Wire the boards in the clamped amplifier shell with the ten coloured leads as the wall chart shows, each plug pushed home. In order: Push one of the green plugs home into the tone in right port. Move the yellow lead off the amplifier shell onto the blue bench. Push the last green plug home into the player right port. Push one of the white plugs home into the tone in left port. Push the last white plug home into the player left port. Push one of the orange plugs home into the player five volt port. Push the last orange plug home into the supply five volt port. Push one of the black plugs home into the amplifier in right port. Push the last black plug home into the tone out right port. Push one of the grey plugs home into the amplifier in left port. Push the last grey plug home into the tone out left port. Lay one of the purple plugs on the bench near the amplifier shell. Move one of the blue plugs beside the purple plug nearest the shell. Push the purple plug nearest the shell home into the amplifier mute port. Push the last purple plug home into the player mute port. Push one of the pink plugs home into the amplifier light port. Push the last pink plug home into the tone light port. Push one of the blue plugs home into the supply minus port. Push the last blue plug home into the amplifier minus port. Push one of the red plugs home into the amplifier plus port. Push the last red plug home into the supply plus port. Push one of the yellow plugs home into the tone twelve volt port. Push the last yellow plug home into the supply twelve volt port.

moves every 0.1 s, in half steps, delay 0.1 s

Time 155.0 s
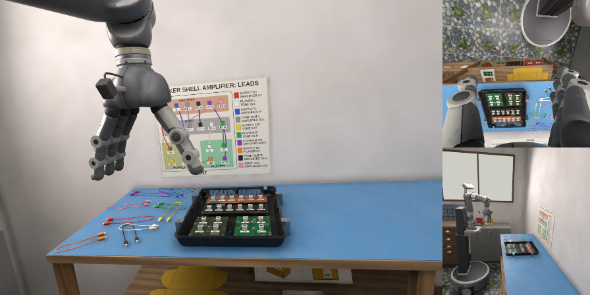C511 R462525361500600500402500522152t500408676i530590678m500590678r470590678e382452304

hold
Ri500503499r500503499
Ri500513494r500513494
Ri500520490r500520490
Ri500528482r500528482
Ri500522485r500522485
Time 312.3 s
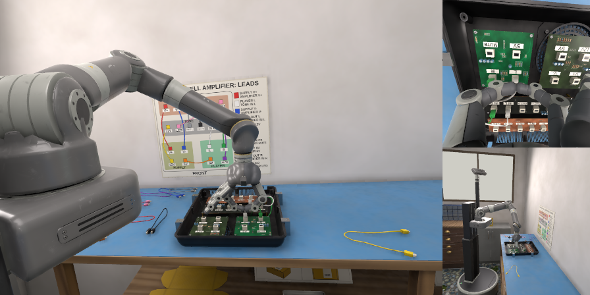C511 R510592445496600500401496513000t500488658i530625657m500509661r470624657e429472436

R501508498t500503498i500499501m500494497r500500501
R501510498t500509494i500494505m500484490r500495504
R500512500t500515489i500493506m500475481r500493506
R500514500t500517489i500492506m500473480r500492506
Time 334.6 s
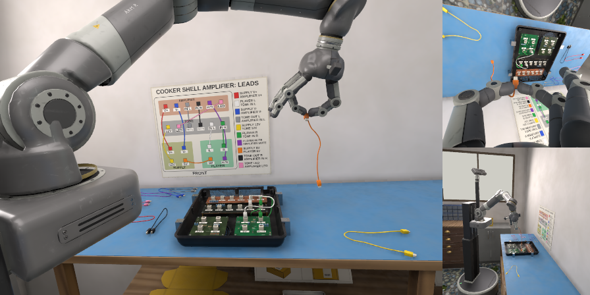C511 R561515427476593527403474504004t500484658i530594676m500512660r470595676e479438401

R565604497534502495500
R545612499527502497500
R530612500520502497500
R509610503512500496500e527558514
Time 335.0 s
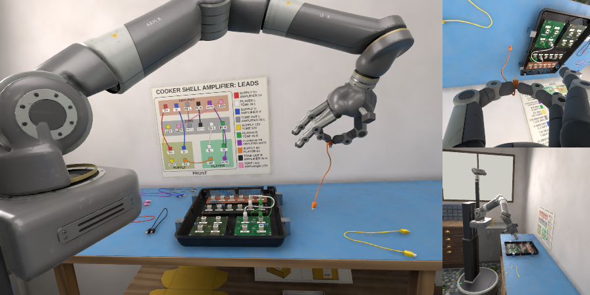C511 R576536426478585549403476500004t500484658i530594676m500512660r470595676e496451396

R491608507506500496500e512554525
R475606510e501548532
R465602509e494542534
R459598509e491538533
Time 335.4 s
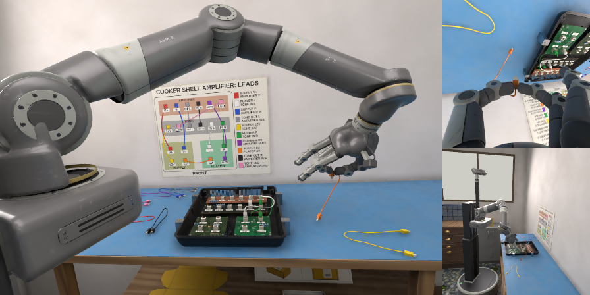C511 R576560426480582554403477498004t500484658i530594676m500512660r470595676e500463400

R454592509500502500500e489536532
R451576508e485528531
R447556507500500500500t500510494m500486492
R440530507t500509494m500488493r500499500
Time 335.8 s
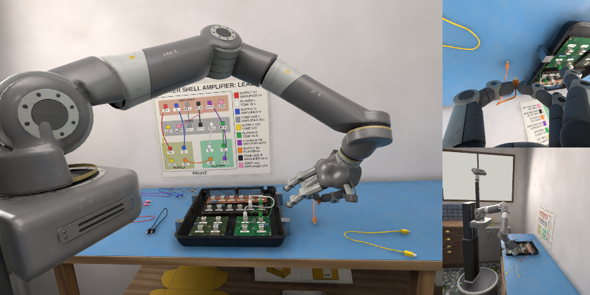C511 R567579428480582554403477499004t500484658i530594676m500512660r470595676e498470407

R435504509t500506496i500499501m500493496
R428486511m500492496
R424476511i500500501
R420476510i500501500r500501500e442460526
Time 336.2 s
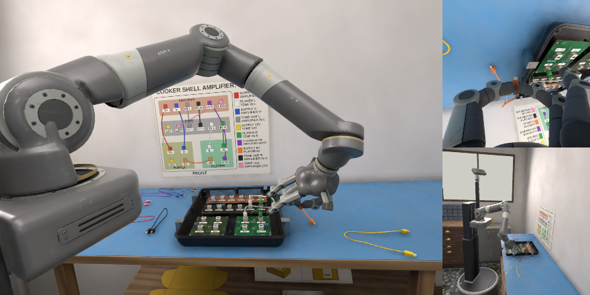C511 R552583430481582555403478499004t500484658i530594677m500512661r470593676e489466413

R418482511e440464526
R417488513t500507496m500490495e441468522
R415494513t500506496m500492495
R418504511m500492496
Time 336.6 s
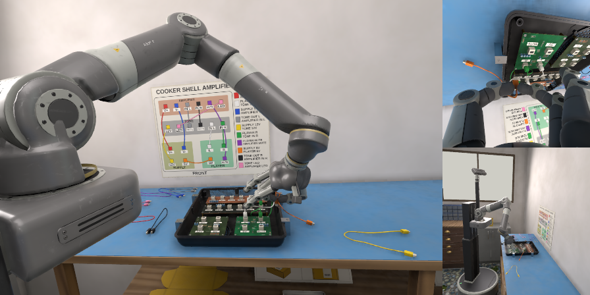C511 R536579432481582554402478499004t500484658i530594677m500512661r470595676e476457418

R422516511
R433528508
R447536507t500505497e476516519
R460540505
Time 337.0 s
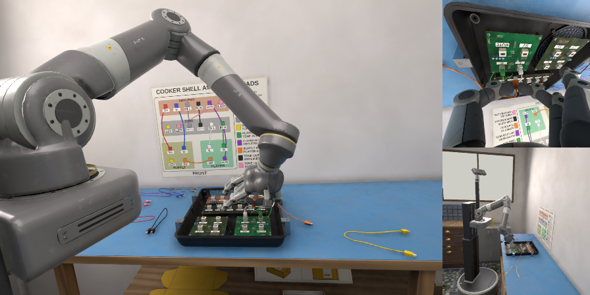C511 R518581434481582554403478499005t500484658i530595677m500512661r470595676e466454421

R473538503
R487532502
R496522501
R500514500
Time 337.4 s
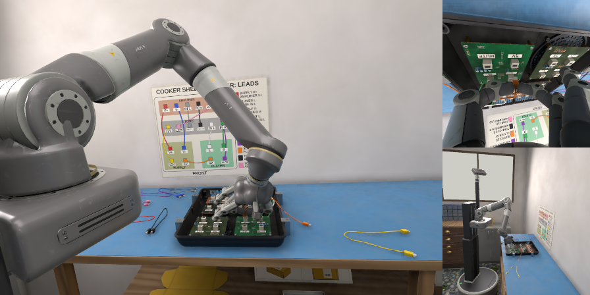C511 R510590435480582554403477499004t500484658i530595677m500512661r470595676e465459425

R500506500
hold
hold
R500502500
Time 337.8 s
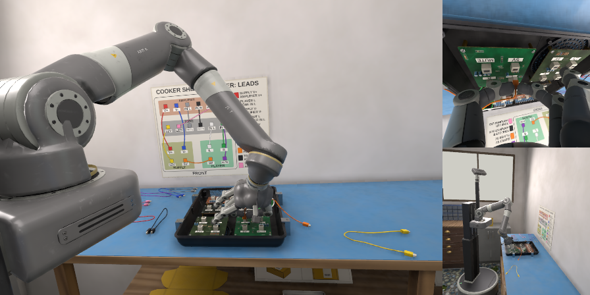C511 R510592436480582554403477499004t500484658i530595677m500512661r470595676e465460425

R501508498499500497500
R501514496499502496500
R501516498
R499514497
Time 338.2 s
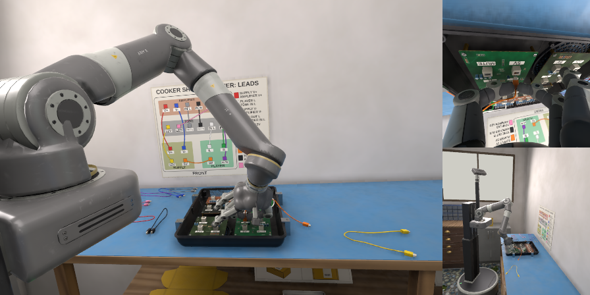C511 R510594435482582554402479500004t500484658i530595677m500512661r470595676e465462426

R499506496492502497500
R498498493485504495500
R496494492481504493500t500506496i500500499
R498494493479504493500t500505497
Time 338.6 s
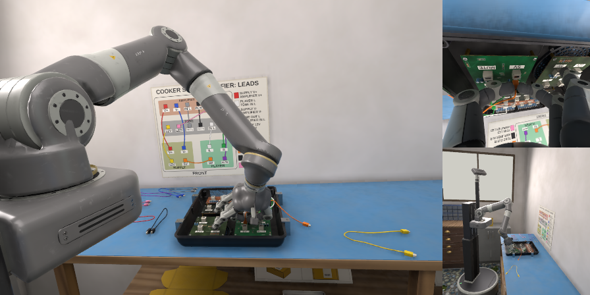C511 R510595434485586548402482503004t500484658i530595677m500512661r470595676e462462427

R498496493479504495500
R498496493480504495500e448504516
R498496493481504493500
R496498494481502493500
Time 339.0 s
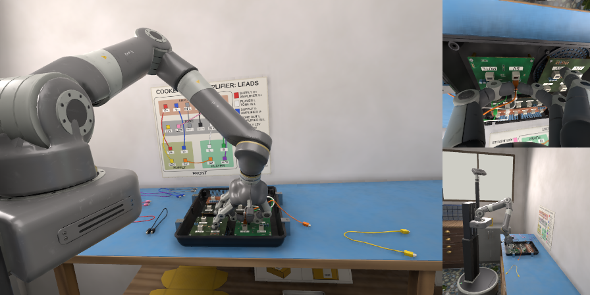C511 R509595432490593535401487508004t500484658i530594676m500512661r470595676e450461430

R497500497489502496500
hold
hold
hold
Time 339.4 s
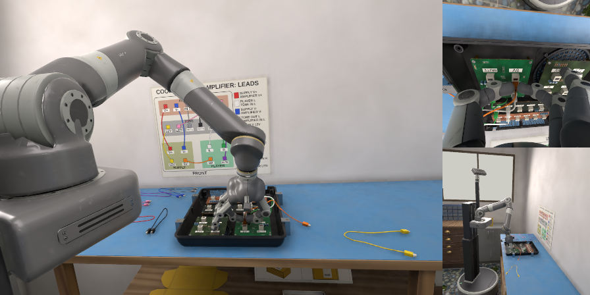C511 R509595431493595529401490510004t500484658i530595676m500512661r470595676e444462432

hold
hold
hold
hold
hold
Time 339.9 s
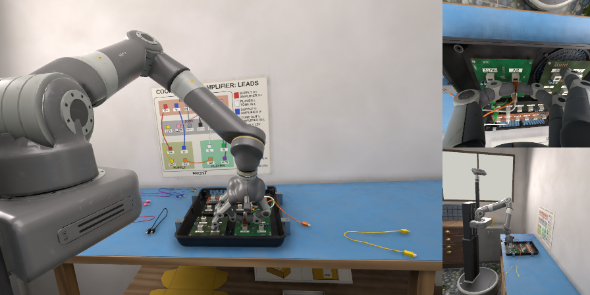C511 R509595431493595529401490510004t500484658i530595676m500512661r470595676e444462432

R499494502
R501488503498500499500
R500484500
R499484496499500497500
R500490489499502496500
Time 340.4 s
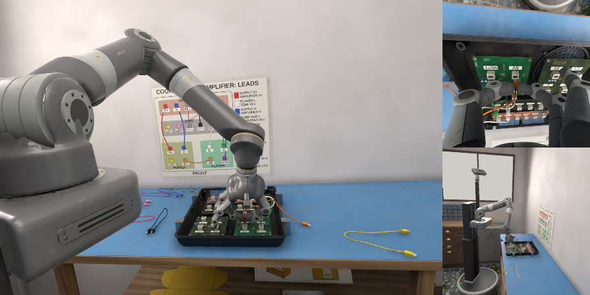C511 R509593432493596528401490510004t500484658i530595676m500512661r470595676e442460431

R499496485499502496500
R500500489
hold
hold
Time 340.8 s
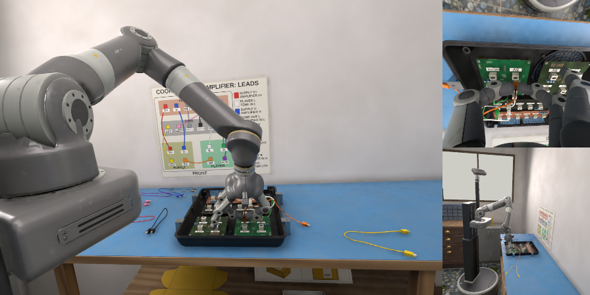C511 R509591429496596528401493511004t500484658i530595676m500512661r470595676e441459431

hold
R498502499501500498500
R498506499
R498508499
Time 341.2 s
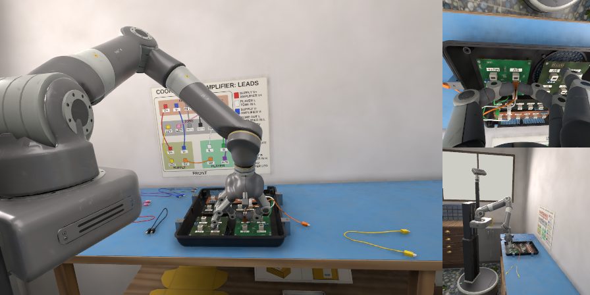C511 R509591429497596528401493511004t500484658i530595676m500512661r470595676e441459431

R500508500
R500506500
R500506500
Rm500491495
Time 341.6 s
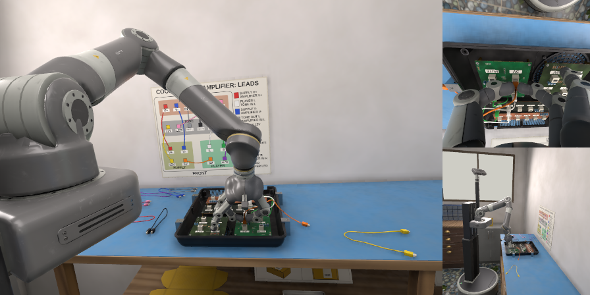C511 R509593429497596528401494511004t500484658i530595676m500512661r470595676e441460431

R500506500t500506497m500489494
Rt500508496m500487493
Rt500509495m500486491
Rm500484490
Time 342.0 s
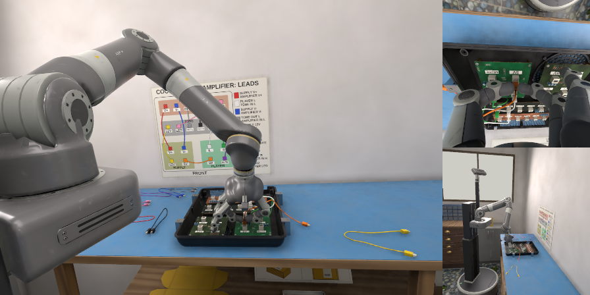C511 R509593429497596528401494511004t500484658i530595676m500512661r470595676e441461432

Rt500511494m500483489
hold
hold
R500502500487500500500
R499504502475500500500
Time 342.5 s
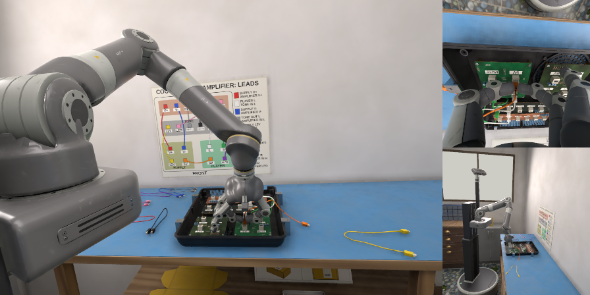C511 R509593429497596528401494511004t500485658i530595676m500512661r470595676e441461432

R499504504470500500500
R497504501470500500500
R498506499475500500500
R498508499481500500500
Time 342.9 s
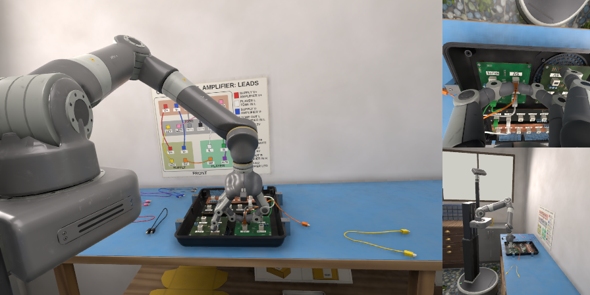C511 R509593429497600509401496512004t500484658i530595676m500512660r470595676e433464434

hold
hold
hold
hold
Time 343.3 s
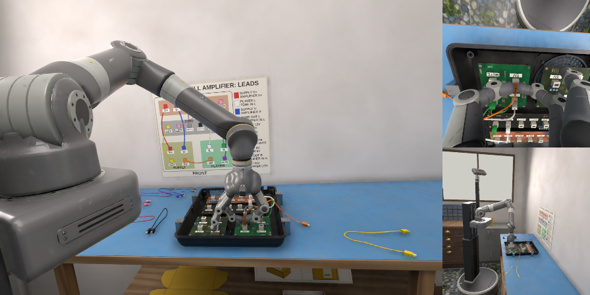C511 R509594429497600501401497513004t500484658i530595676m500512660r470595676e431466435

R499508497t500515490i500501500m500476484r500501500
R499512497t500516489m500475483
R499514497
R499516497t500517489i500499500m500474482r500499500
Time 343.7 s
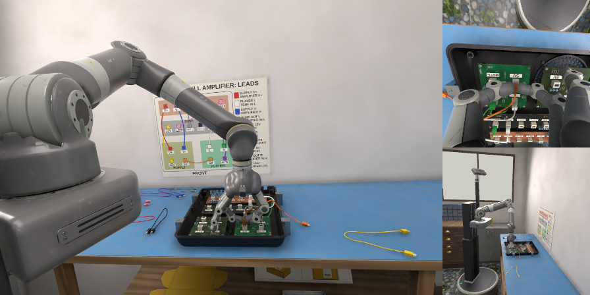C511 R509594429497600501401497512004t500484658i530596676m500512660r470596676e431467435

R499518497
R501516498e500518506
R500514500
hold
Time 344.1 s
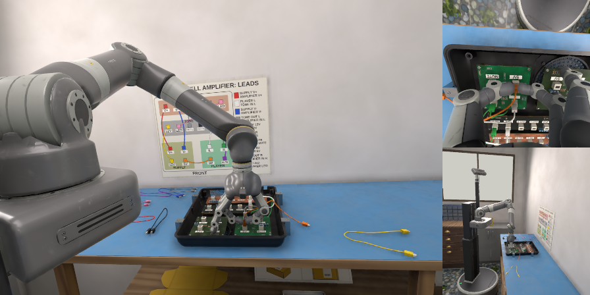C511 R509595428497600501401497512005t500485658i530594676m500513660r470594676e431468435

hold
R500506500t500510494m500483490
R500498500500500500500t500502499m500496499
R500498500t500499500m500501500
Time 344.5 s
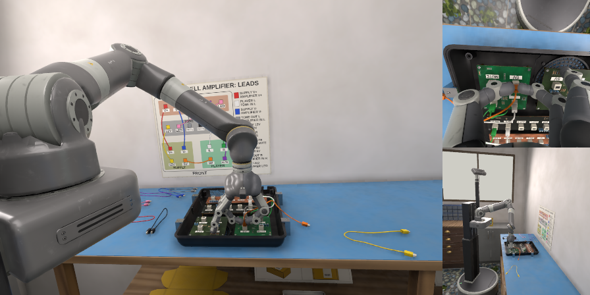C511 R509595428497600501401497512005t500485658i530594676m500512660r470594676e431468435

R500498500m500501500
R500494500t500498500m500502500
R500490500t500497500m500503500
R499478496t500490500i500512494m500510500r500513494
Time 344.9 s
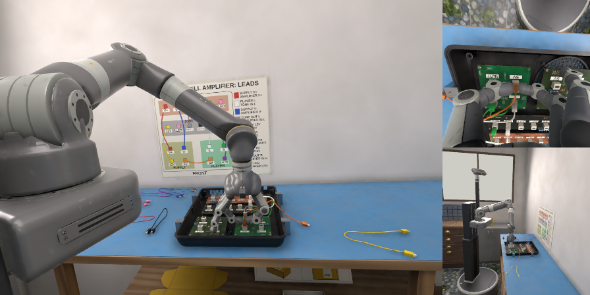C511 R509594428498600501401497512006t500484658i530594676m500513660r470594676e430467435

R499466491499500497500t500490500i500520489m500511499r500520489
R498450489499498491500m500508500r500520488
R500436489498492487500i500518488m500504500r500515490
R507430492497482484500r500512491e444474485
